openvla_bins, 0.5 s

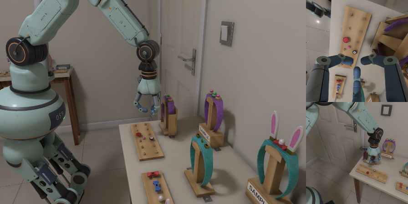R -11 42 925, 2 92 39, 100 -1 -5, 20, tips 0 -18 132, 16 9 132, -15 9 132. Base. Camera 526, -1 -92 -39

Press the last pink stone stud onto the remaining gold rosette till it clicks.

109 188 139 127 95 115 36 128 128 128 128 128 128 128 128 128 128 128 128
